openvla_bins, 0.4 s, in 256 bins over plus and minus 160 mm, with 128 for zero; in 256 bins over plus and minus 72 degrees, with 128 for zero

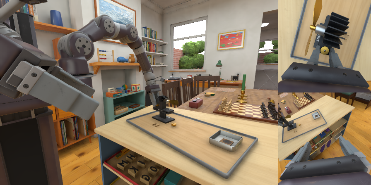R -91 11 228, 75 53 40, 36 19 -91, 94. L 114 70 855, 25 96 -13, -73 10 -67, 33. Base. Camera 326, -3 -98 -18

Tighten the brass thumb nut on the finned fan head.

128 128 128 128 128 128 255 128 128 128 108 50 139 90 128 128 128
